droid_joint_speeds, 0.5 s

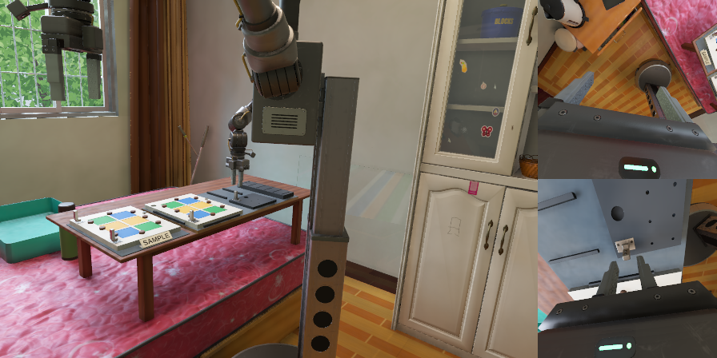R joints 62 86 -111 115 -45 -20 57, 251 -525 892, 0 0 -100, -81 59 0, 32. L joints -16 133 16 105 -72 38 123, 419 506 1312, 0 0 -100, 0 -100 0, 110. Torso joints 889. Base. Camera 45 1178 1337, 3 -97 -24, -100 -4 5

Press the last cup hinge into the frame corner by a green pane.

[-0.05, -0.02, -0.02, -0.05, 0.08, 0.01, -0.04, 0.71, 0.01, 0.00, 0.00, 0.01, 0.00, 0.00, 0.00, 0.00, 0.000, 0.000, 0.000, 0.000]
